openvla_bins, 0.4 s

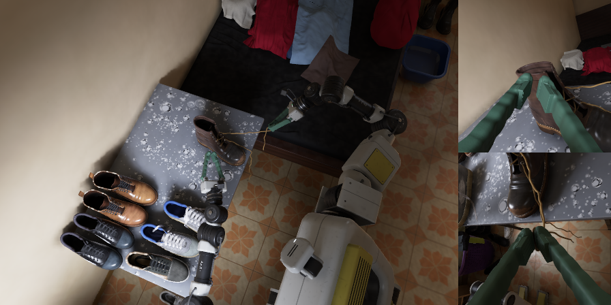R 193 -115 1525, -65 50 57, 15 -66 74, 2. L -77 10 1426, -11 -93 35, 88 8 48, 7. Camera 1540, -4 -38 -93

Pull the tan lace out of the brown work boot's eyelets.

128 128 128 128 128 128 1 128 128 128 128 128 128 18
